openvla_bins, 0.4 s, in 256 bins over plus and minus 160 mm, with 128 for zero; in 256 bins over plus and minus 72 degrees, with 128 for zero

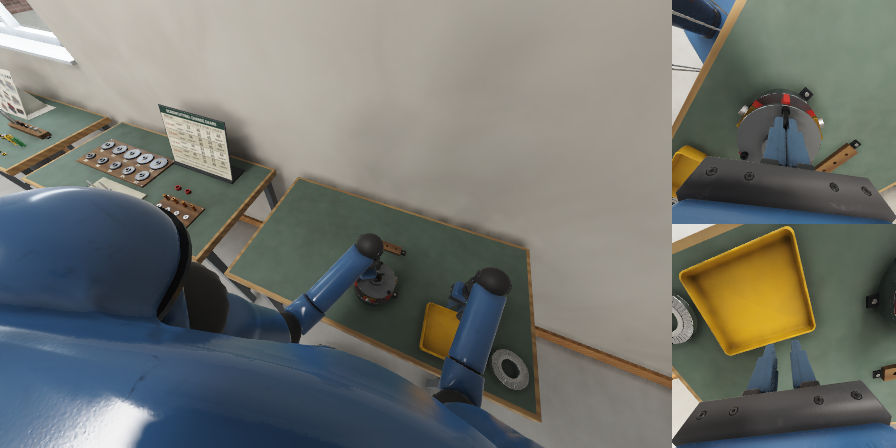R 404 278 760, 0 58 82, -87 -40 29, 22. L 100 190 813, 2 57 82, -11 -82 57, 6. Base. Camera 1759, 0 -58 -82

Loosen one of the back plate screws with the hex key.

128 128 128 128 128 128 59 125 123 132 128 89 73 0 128 128 128
